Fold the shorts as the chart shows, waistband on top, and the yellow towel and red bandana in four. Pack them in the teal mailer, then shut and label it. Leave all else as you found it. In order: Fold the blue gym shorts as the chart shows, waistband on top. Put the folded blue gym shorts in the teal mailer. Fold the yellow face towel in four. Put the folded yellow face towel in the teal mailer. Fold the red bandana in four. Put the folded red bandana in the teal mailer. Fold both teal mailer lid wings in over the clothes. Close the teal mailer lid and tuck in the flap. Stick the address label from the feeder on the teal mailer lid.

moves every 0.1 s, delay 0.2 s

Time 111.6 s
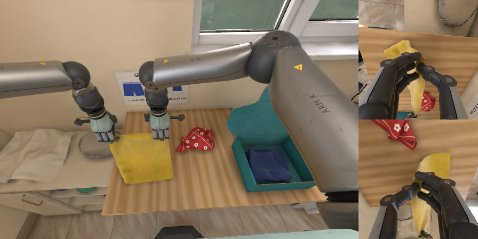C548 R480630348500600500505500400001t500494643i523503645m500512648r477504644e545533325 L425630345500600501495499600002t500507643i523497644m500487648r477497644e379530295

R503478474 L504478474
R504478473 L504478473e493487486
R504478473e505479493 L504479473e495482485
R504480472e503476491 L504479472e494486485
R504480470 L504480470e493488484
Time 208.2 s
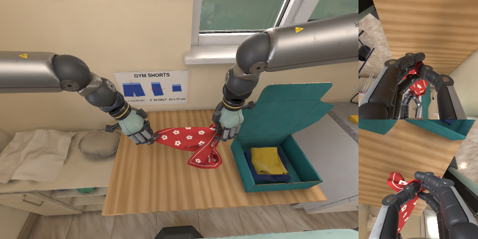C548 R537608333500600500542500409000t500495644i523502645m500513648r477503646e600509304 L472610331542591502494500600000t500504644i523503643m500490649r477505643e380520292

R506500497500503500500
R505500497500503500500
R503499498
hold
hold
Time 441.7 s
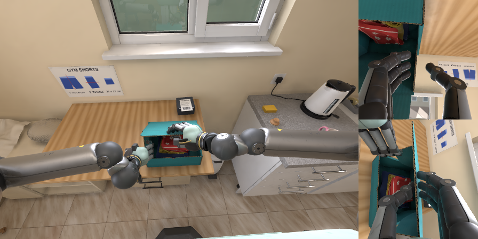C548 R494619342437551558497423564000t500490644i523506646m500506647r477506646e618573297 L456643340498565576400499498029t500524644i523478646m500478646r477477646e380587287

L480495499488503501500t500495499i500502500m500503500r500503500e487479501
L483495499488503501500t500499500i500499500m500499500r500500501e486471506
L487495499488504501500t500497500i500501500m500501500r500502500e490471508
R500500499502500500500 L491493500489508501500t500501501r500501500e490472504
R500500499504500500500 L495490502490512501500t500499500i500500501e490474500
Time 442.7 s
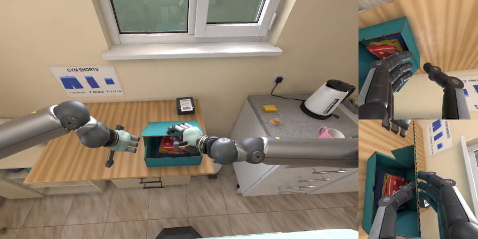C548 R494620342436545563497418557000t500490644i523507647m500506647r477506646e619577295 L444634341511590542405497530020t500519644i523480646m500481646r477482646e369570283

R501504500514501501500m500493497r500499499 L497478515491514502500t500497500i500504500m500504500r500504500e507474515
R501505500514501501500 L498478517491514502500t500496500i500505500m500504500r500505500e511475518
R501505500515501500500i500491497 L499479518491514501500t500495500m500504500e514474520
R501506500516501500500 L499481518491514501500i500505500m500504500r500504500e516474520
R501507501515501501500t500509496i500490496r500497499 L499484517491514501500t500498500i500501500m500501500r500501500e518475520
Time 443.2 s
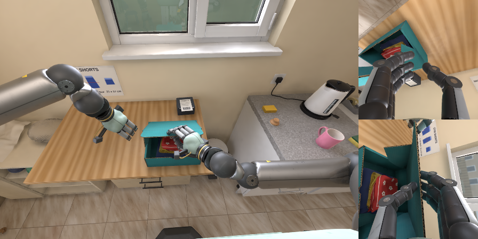C548 R494621342436528571499407536000t500490644i523509647m500506647r477505645e617589289 L442623350517596522416502554015t500517645i523484646m500484646r477485647e371556290

R500506501515500501500 L499488516491514502500e521477521
R501506501515500500500 L500490516492514502500t500498500i500503500m500503500r500502500e526478522
R501506501515501500500i500488495e490513499 L505493516494515503500t500498499i500502500m500501500r500501500e531478523
R500506501514501500500 L511496518496516504500t500499500i500501500e536478524
R500505502511500500500 L519497519497517504500t500499500i500502500m500502500r500502500e545477526
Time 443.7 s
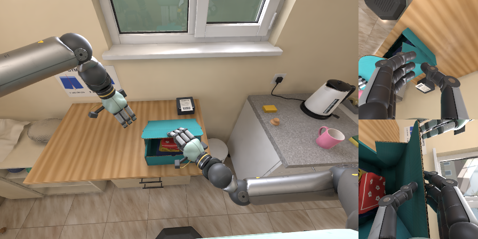C548 R494623343436507576500400510000t500490644i523511648m500506647r477503645e613598285 L442616359517598501434511574009t500513645i523488647m500487646r477488647e382542301

R500506503508500500500 L526497520497517505500t500497499i500502499r500502499e555475526
R500505503508500500500 L531498520498517505500t500500501i500501500m500501500r500501500e562477524
R501505502508500500500 L533498518498517504500t500499500e566482520
R500506503508500500500 L532498514497518504500t500496498i500502499m500502499r500502499e568487515
R499506503508500500500 L528499509498516504500t500499500i500500501m500501500r500500501e562492510
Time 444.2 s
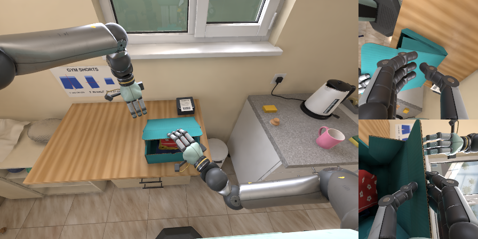C548 R494626344436493576501400492000t500490644i523512648m500507647r477503645e608603284 L454615370508599490460512591005t500512644i523490646m500489646r477490646e408529313

R499506503508501499500 L523500505499510503500t500497499i500502500m500502500r500502500e545495504
R499505502509501499500t500508496i500486495m500493497 L519502501500504501500t500495498i500503499m500503499r500503499e529499502
R498504503508500500500 L516506498t500502501i500499500m500500501r500499500e518503502
R497505503507500499500 L515511497i500499500r500499500e514509503
R498504504507500499500t500508497i500484493 L514514496m500499501
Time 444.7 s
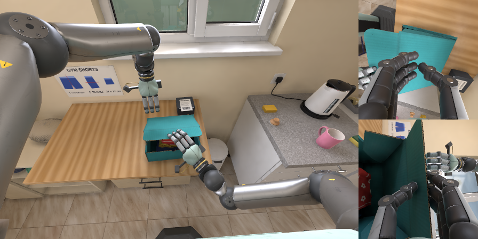C548 R493629346436482575502402478000t500490644i523513649m500507647r477502645e604607284 L468615374501599486478514597000t500508643i523492646m500491646r477492646e434524317

R499504503507500499500i500485494 L515516495t500502501
R500503503506501500500 L513516493
R499503502505501500500 L511517490
R498501501504500499500 L506511492
hold
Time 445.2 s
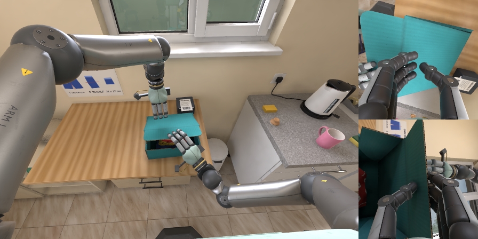C548 R493632348437474573503405468000t500489644i523514649m500507647r477502644e600610284 L476624372501599486478514597004t500511645i523491646m500490647r477491646e439528319

hold
Ri500484493m500494498
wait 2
R499499499 L498499498
L497500499
L497500499
hold
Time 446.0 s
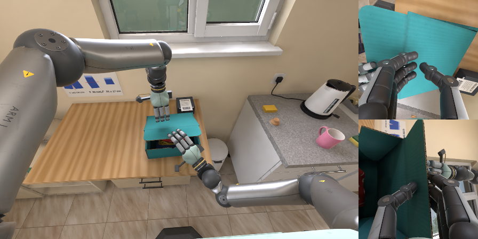C548 R493632348436473572503406467000t500489644i523514649m500507648r477502644e599611284 L477626370501599486478514597004t500512645i523490646m500490647r477491646e438530319

hold
L486499504504505497500t500502500i500498500m500498499r500498500
L473500509508509495500
L467502511509510494500t500505500i500495500m500495500r500495500
L469504512509511493500t500502500i500498500m500498500r500498500
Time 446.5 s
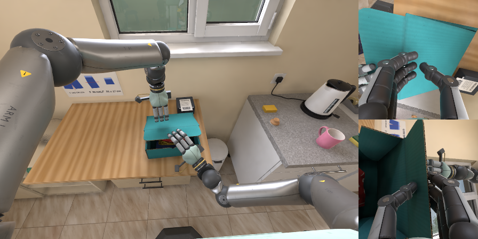C548 R493632348436473572503406467000t500489644i523514649m500507648r477502644e598611284 L475626372502599488481512597004t500512645i523490646m500490647r477490646e434529319

Rt500507498i500483493 L473505512509511493500t500504500i500495500m500496500r500495500
L476505512509510494500t500502500i500498500m500498500r500498500
L478506512509510494500t500505500i500495500m500495500r500495500
L481508512509511494500t500502500i500498500m500498500r500498500
L482510513508510494500t500505500i500496500m500495500r500495500
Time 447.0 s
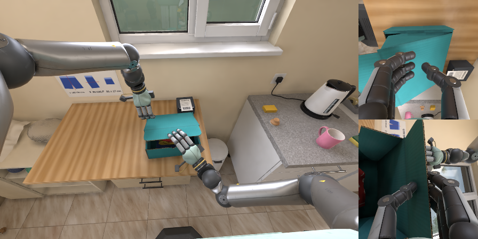C548 R494632348436473572503406467000t500489644i523514649m500507648r477502644e599611284 L460629379513599503501496600013t500516645i523485646m500486646r477485646e414529315

L483512514508509494500t500502500i500498500m500498500r500498500
L484515515508509494500t500505500i500495500m500495500r500495500
L485519515508509494500t500502500i500498500m500498500r500499500e489523499
L485521516508509494500t500505500i500495500m500496500r500496500e489526499
L486523515509509494500t500502500i500498500m500498500r500498500
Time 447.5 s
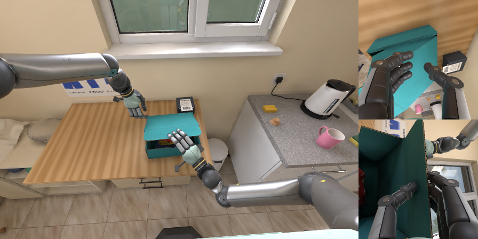C548 R494632348436473572502406467000t500489645i523514649m500507648r477502644e599611284 L451635388526595514519480596022t500521645i523481646m500481646r477481646e403535313

L488523514509509494500t500505500i500495500m500495500r500495500
L491522512508509495500t500502500i500499500m500498500r500498500
L493520509508509495500t500505500i500496500m500496500r500496500
L495519507508509495500t500502500i500499500m500499500r500499500
L498516505505506496500t500505500i500495500m500496500r500495500
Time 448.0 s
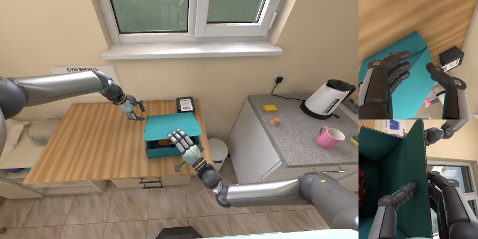C548 R494632348436473572502406467000t500489644i523514649m500507648r477502644e600611284 L445648397540589522533464587032t500525645i523476646m500476646r477476646e400548312

L501514504503503498500t500501500i500498500m500498500r500498500
L503512503502501499500t500504500i500495500m500495500r500495500
L504511502t500501500i500499500m500498500r500499500
L505510502501501499500t500505500i500496500m500496500r500496500
L505510501t500502500i500499500m500499500r500499500
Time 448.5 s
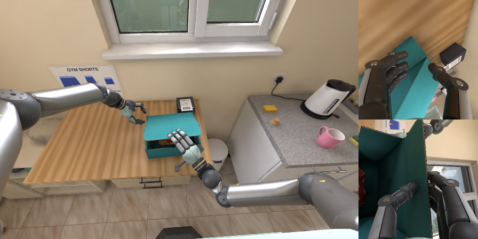C548 R494632348436473572502406467000t500489645i523514649m500507648r477502644e599611284 L444657400547584525539455580040t500529645i523472646m500472647r477472646e402558313

L504510501501501500500t500505500i500496500m500496500r500496500
L505511500501501500500t500501500i500499500m500499500r500498500
L505510499t500504500i500496500m500496500r500495500
L504511498501500499500t500502500i500498500m500499500r500498500
L504511498t500505500i500495500m500495500r500494500
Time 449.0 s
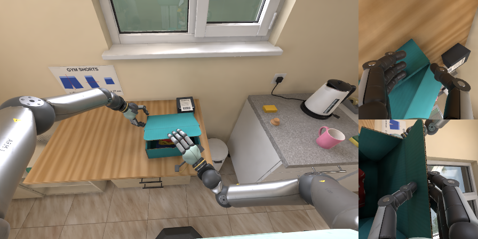C548 R494632348436473572502406467000t500489645i523514649m500507648r477502644e599611284 L447663402549584525540453579048t500533645i523468646m500468647r477468646e406564314

L504513498t500502500i500498500m500498500r500498501
L505515497t500504500i500496500m500495500r500495501
L506516495t500501500m500497500
L506514494t500503500i500494500m500494500r500494500
L506512494t500506499i500492500m500492500r500492499
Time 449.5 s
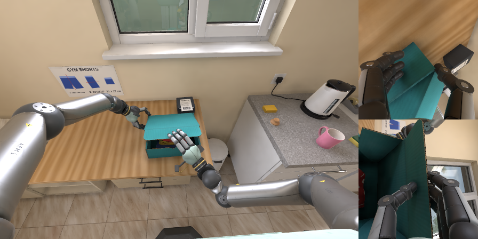C548 R494632348437473572502406467000t500489644i523514649m500507648r477502644e599611284 L448669403550583526539452578060t500542645i523464646m500464646r477461647e410569314

L505509494t500509499i500489500m500489500r500489499
Lt500511499i500488500m500489500r500486499
Lt500509500m500492500r500488500
Lr500498500
Rt500509497i500477489r500498499 Lr500504501
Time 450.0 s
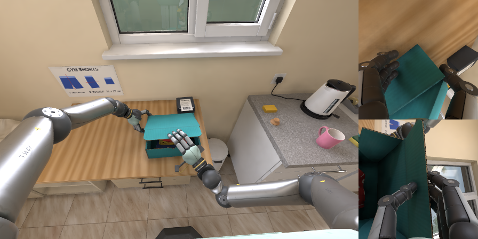C548 R494632348437473572503406467000t500489644i523514649m500507648r477502644e599611284 L449674401550583525539452579084t500554644i523453647m500453647r477448646e411573314

R500500498t500517492i500473486m500489495r500494497 L500498497t500500501
R500501497502500499500t500522489i500471485m500487494r500492496 L500498495t500498501
R500501496 L500498494t500497501r500503500
R500501495503500499500i500471484m500487493 L501499493i500501500r500501500
R500501495 L502499493500501500500t500492501i500503500m500502500r500502500
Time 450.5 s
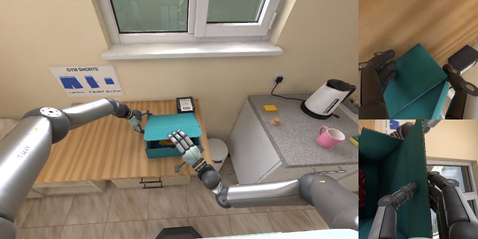C548 R494632348437473572503406466000t500490644i523514649m500506647r477500643e599611284 L449674400549583525539452579093t500559644i523448646m500449647r477446647e410572313

R500502496 L502499493t500488501i500505500m500505500r500504500
R500501497502500499500 L502499493t500486500i500505500r500505500
R500501498 L502500492t500490500r500504500
R499502498503500499500 L503500492t500495500i500500501m500500501r500502500
R499502498 L503500492t500498500i500498500m500498500
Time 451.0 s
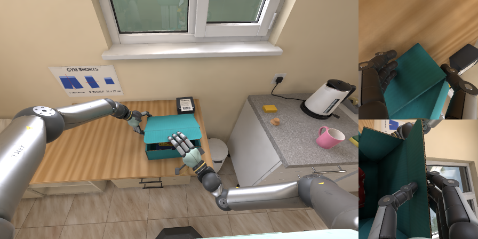C548 R494633346437471572503406465000t500490644i523513648m500506647r477500644e599612283 L449674398549583525540453579084t500553645i523452646m500452647r477447647e408570313

R499502499 L503500491t500499500r500501500
R499502499502500499500 L504500491t500499501i500498500m500498500
L504500492501502500500t500499501i500498500m500498500r500500501
R498501500502501499500 L505500492
R498502500502501499500 L505500492t500498500r500499500
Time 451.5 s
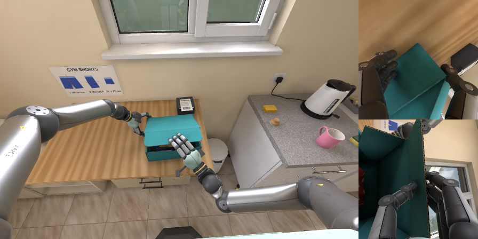C548 R494634344436469571503407463000t500491644i523512647m500506647r477501644e599613282 L449674396549583525539453579086t500555645i523451647m500451647r477447646e405569312

L505500492i500499500
R499502501502500499500 L505500492
R499502501 L505500491m500499500
R498502500t500520490i500475487r500491495 L505499491501503500500
R498502500501501499500 L505499492
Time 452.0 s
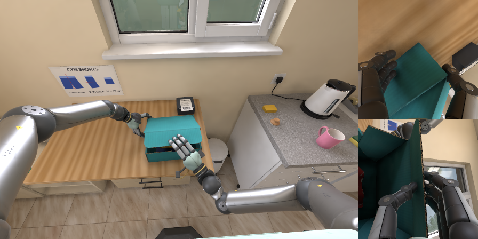C548 R494635343436468570503408461000t500491644i523510646m500506647r477502644e598614281 L450674395549583525540453579090t500558644i523450647m500450647r477447647e404569312

L505500493t500495501m500501500r500501500
Ri500478489m500488495r500489495 Lt500494501i500501500
Lt500493501
Lr500502500
R499500502501500500500
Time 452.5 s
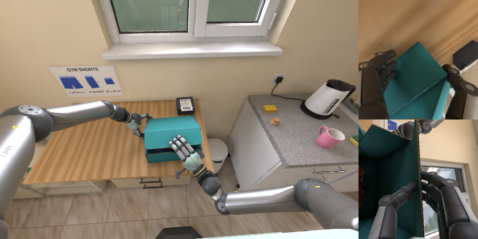C548 R494636343436468570502409460000t500490644i523508646m500505646r477503644e597615281 L450674393550583525540453578091t500558644i523450647m500450647r477446646e403568311

R499501502502500500500 L505500494500501500500
R498503502503500500500 L505501493500500500500t500494501
R498504501503500500500 L505501492
R498504501504500499500 L505501491
R498504501504500499500 Lt500495501r500501501
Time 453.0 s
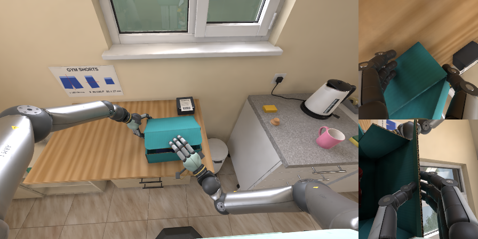C548 R494637343436465569503410457000t500490644i523507646m500505647r477503644e596615281 L450674393549583525539453579090t500558644i523450647m500450647r477446646e402568311

R498505502503501500500 L505501492
R498505502503501500500t500521489i500481490m500489495r500487493e490507494 L505501492
R497504502504500500500e492507493 L505501492
R498504502i500483491r500486493 L505501492501502500500t500493501r500502500
R498504502501500500500t500516492i500487494m500492497r500489495 L505501492t500492501i500501500m500501500r500503500
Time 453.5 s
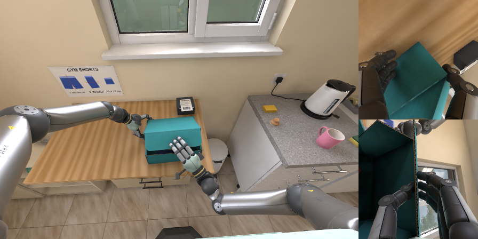C548 R494639343437460567502413450000t500490644i523505645m500505646r477504645e593619279 L450674392550583525540453579090t500558645i523450647m500450647r477446647e401568311

R497504503501500500500t500506498i500496499m500497499r500496499 L505501492
R497505503t500499500i500501500m500501500r500499500 L506501492
R497504503i500502500r500499500 L506501492500502500500
R497504503t500501500i500501500m500499500r500497499 L506501491
R498504503497499500500t500501500r500496499 Lt500494501r500502500
